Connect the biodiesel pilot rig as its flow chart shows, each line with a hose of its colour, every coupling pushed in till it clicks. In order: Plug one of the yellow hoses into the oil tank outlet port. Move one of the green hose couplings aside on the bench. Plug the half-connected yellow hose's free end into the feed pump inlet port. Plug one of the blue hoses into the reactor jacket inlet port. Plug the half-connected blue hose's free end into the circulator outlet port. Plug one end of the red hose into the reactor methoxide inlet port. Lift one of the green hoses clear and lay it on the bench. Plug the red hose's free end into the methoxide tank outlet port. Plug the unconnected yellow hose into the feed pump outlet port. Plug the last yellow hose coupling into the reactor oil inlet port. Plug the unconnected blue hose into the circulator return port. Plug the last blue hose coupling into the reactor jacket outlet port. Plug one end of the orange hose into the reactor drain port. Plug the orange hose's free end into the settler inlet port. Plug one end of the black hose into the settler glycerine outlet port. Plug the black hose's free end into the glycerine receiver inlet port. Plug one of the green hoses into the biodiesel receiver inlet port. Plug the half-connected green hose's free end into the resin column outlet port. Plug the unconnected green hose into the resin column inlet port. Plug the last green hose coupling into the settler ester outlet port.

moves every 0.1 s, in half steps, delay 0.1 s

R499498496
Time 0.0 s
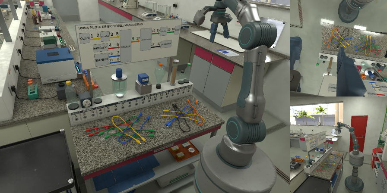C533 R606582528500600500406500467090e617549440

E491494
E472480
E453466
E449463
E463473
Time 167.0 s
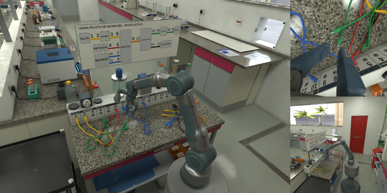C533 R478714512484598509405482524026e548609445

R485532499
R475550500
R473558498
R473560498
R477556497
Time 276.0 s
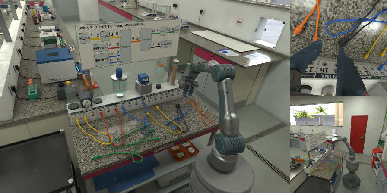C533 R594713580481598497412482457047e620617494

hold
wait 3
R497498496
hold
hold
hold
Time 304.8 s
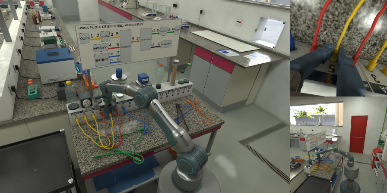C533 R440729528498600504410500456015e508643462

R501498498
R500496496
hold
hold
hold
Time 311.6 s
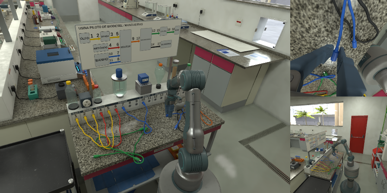C533 R556723522499598482542484411016e565610454

R457482544508566503500
R455488545508566502500
R455494545508566501500
R457496547508568500500
R458498546508568499500
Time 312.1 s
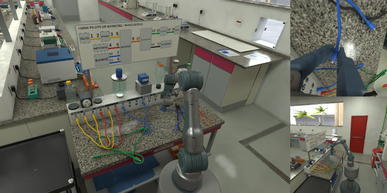C533 R545719534490599491486490401016e563612457

R456498547508566498500
R458502545507566497500
R459504542507564496500
R463506538508558497500
R467512535506552497500
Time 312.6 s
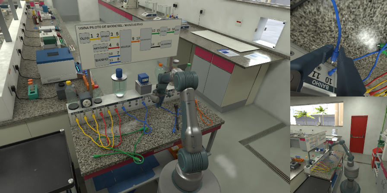C533 R534720546491600502433496426016e558615461

R471520538506542497500
R471526541502534497500
R473530542501522498500
R476528542503512499500
R482520534
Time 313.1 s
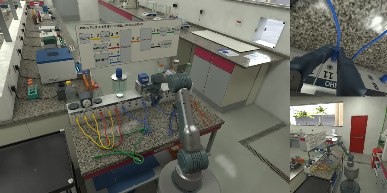C533 R526726557496600507411500454016e552622469

R488512523
R495506509
R497500501500500500500
hold
hold
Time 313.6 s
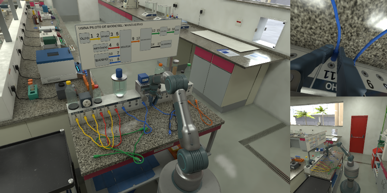C533 R523730563496600509411500455016e550627474

R501498498
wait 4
R499494502498502499500
R498494508496502498500
R497494510
R496496509
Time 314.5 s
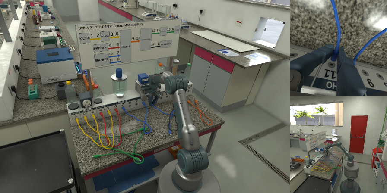C533 R523729564497600507410500456016e550629475

R494496508
R493498510
R493498514
R493496514
R491496518
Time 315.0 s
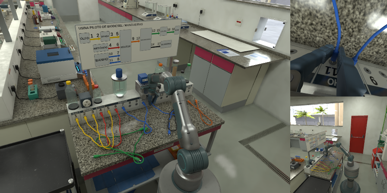C533 R522729566497600506410500456015e549631477

R491496518
R491496518
hold
R498496508
R501496503
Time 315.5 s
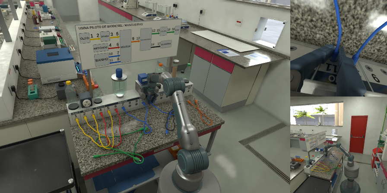C533 R520729568497600507410500456015e548633479

hold
hold
hold
hold
hold
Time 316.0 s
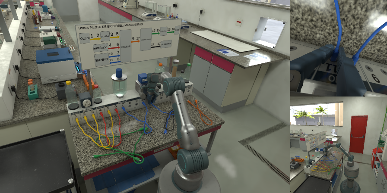C533 R521729568497600507410500456015e548633478

R501496498498500499511
R502496496
R500498496
R498498495
hold
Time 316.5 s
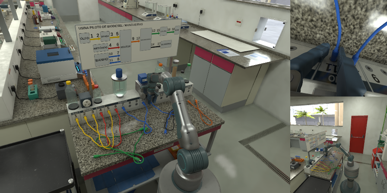C533 R520729568497600507410500456027e548633478

R500496496
hold
hold
R503478490
R506458483500498500500
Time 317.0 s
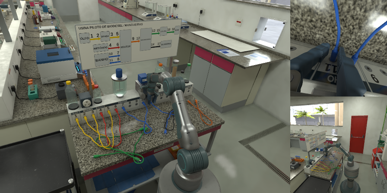C533 R520729568497600506410500456027e548633478

R510446471501490503500
R511452461499478502500
R514466449496464503500
R514480441496450502500
R518488432495440504500
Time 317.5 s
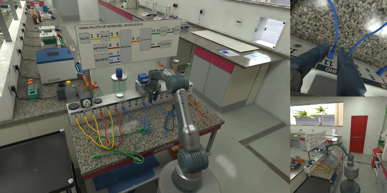C533 R522719560495600505418499443027e551624470

R519490426495432503500
R519490423493430504500
R520490422491428501500
R519490422491428500500
R520492422491430499500
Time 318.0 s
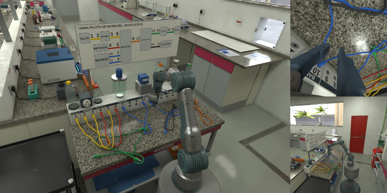C533 R527717542491600497464494407027e555615460

R521490423492430500500
R522490423492430499500
R522490423492430498500
R522490424492430497500
R519490433495436496500
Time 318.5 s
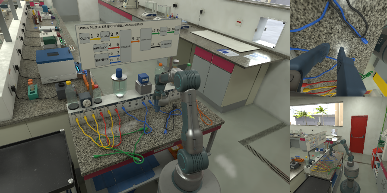C533 R533715522497599486526488404027e557608450

R519492441495444496500
R515494449496454495500
R512494459496462495500
R509494471497472497500
R508496480499482499500
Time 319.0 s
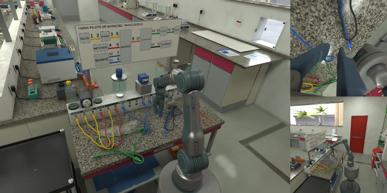C533 R537714508507598484567483427027e558604440

R505496487499492499500
hold
hold
R500498500
hold
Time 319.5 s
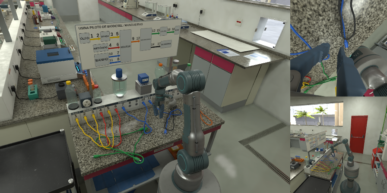C533 R538714505510598484572482434027e558603438

hold
R512512489497490497500
R525526480493478493500
R537540469490468488500
R542548466491462484500
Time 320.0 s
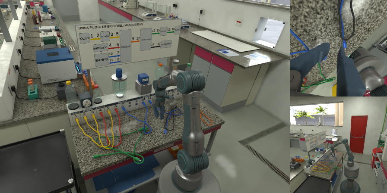C533 R540716504513598482577479439027e558604439

R544550466492462484500
R541546470493464483500
R531544476496472487500
R523544482496480491500
R513542489498490494500
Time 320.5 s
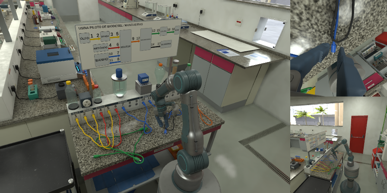C533 R550729496532593482587464467027e555605442

R507536496
R501528496
R501520498500498500500
hold
hold
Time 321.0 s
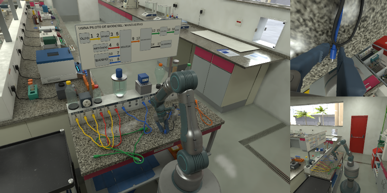C533 R552738495535592483588461472027e553608448

hold
R499502498
R499504498
hold
hold
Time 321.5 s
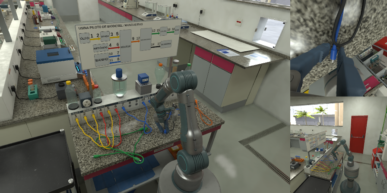C533 R552739495535592483588462472025e552608448

hold
R501502498500500500475
hold
hold
hold
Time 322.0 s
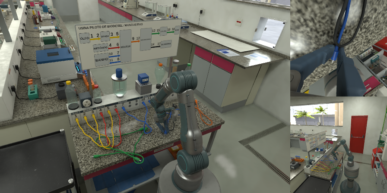C533 R551739495535592483588462472013e552608448

hold
hold
R504498499499500498514
R502496499
hold
R499496498
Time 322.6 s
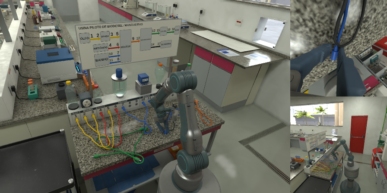C533 R552739495535592483588461472022e552608448

hold
hold
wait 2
R499480498501500502500
R498458499
R493442498502496508500
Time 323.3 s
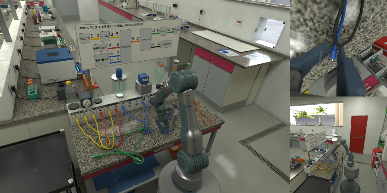C533 R552736495535592483588461472027e553608447

R489442497504492515500
R482452497506488521500
R479466497507486525500
R481480498505486521500
R487486499503490516500
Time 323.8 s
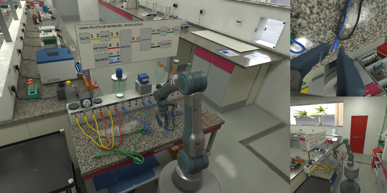C533 R548725495521597490595477479027e559602434

R494492499
R498496498
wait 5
R502498498
hold
hold
hold
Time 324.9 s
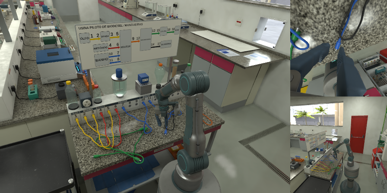C533 R546724494517598491597482482027e560601431

R507506495500510502508
R513512492500522502500
R520520490500532502500
R522524488500536502500
R524524489501536504500
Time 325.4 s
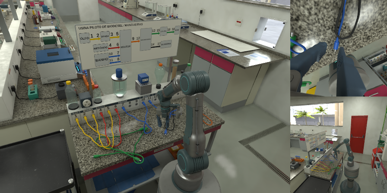C533 R549727493514598489593483466035e561601432

R520522490501532504500
R515528491501526502500
R512534493502520499500
R507536496502510499500
R502532496500504500500
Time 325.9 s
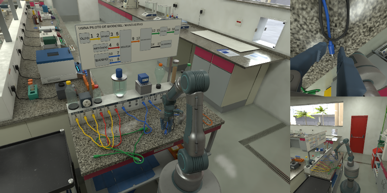C533 R554735491509599487582485445035e562602436

R501524497
R501518497
R501508497
hold
hold
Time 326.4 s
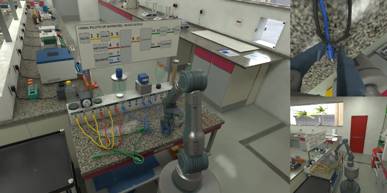C533 R554740491509599487582485444034e562604441

R501500497500500500485
hold
hold
hold
hold
hold
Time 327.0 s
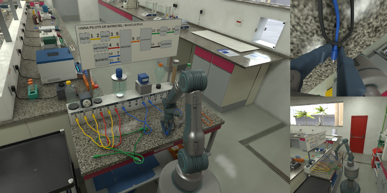C533 R554741491509599487582486444020e562604441

R500500500497500495500
R500500500490500485500
R500500500489500483500
hold
hold
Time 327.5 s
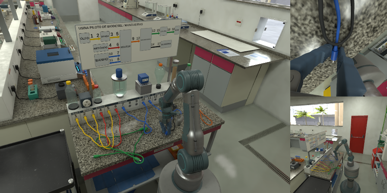C533 R554741492517597481580475445019e559606444

hold
R501500497500500500490
R501500497500500500490
R501498497500500500490
R501498497500500500492
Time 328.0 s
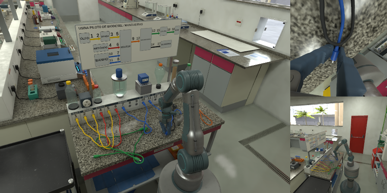C533 R554741492517597482580476445016e559606445

R501498497500500500492
R501498497500500500492
hold
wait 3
R499478498
R497456499500502500500
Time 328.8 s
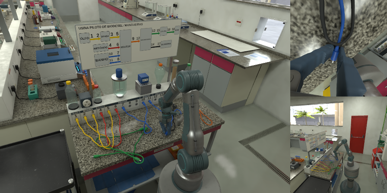C533 R554740491517597481580475445016e559606445

R489434505501510502500
R479426512501520502500
R464430522502532503500
R451444527501544504500
R438462538502556506500
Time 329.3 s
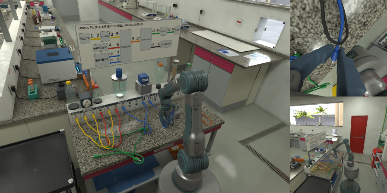C533 R548724495512597481570478432016e561602437

R428474542504564507500
R424484545507568508500
R421490546508570507500
R421494548508570506500
R423496548509570505500
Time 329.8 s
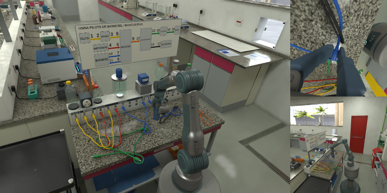C533 R529719506497598482521483404016e558605441

R423498548511568506500
R424500549510568504500
R424498550510570501500
R424500550510570500500
R426502548511568501500
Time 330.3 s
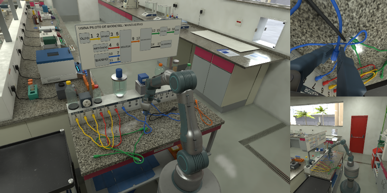C533 R509719519488599495461491408016e551608447

R427504547511568499500
R432508546511564498500
R438512541509556498500
R446522542507546498500
R453528544504536498500
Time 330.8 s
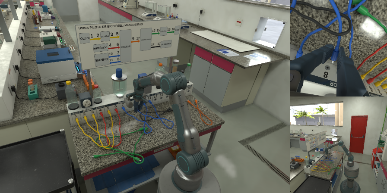C533 R491722531492599508418498442016e541614452

R462532547503524499500
R472530544503512499500
R482522534
R490514524502502501500
R496504512
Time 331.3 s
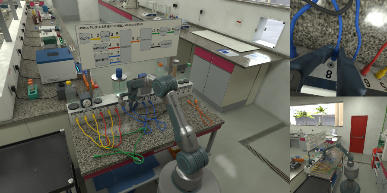C533 R483729542495599511411500455016e533624462

hold
hold
R501498498
hold
hold
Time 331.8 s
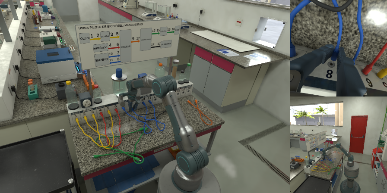C533 R483730543494599511410500456016e532625463

hold
hold
R503496499
hold
R503496499
R503496499
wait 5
R502498501496500498500
R501498503493500496500
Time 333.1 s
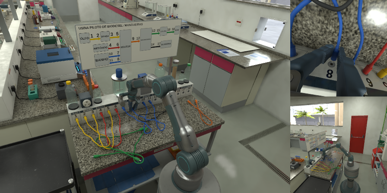C533 R483730543494599511410500456016e532625463

R500498504491502495500
R500496504493502496500
R499498506495502497500
R498498508
R495498511
